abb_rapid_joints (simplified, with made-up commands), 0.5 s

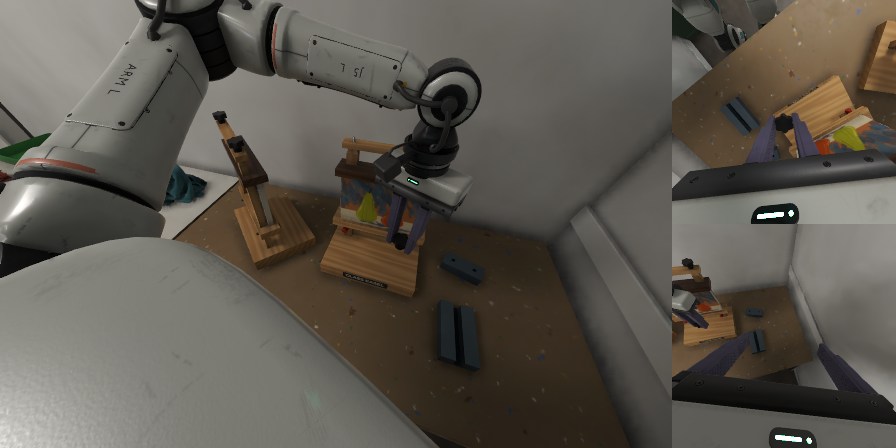R joints 15 137 49 136 -50 70 -111, 314 -179 1242, 64 0 -77, 0 -100 0, 128. L joints 120 35 -114 106 -68 78 61, 432 145 1013, 0 0 -100, 5 100 0, 30. Torso joints 377. Base. Head 41 45. Camera 131 53 1348, 53 46 -71, 65 -76 0
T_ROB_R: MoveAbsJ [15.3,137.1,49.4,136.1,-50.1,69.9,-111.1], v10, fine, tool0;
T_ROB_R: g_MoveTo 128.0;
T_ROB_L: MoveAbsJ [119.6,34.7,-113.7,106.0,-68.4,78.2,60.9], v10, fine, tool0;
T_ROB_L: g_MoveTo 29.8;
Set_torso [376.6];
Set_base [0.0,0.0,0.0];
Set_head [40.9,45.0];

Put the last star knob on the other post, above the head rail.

T_ROB_R: MoveAbsJ [15.3,137.1,49.4,136.0,-50.1,70.0,-111.1], v10, fine, tool0;
T_ROB_L: MoveAbsJ [129.3,37.3,-116.2,95.9,-59.9,87.3,85.1], v200, fine, tool0;
T_ROB_L: g_MoveTo 19.8;
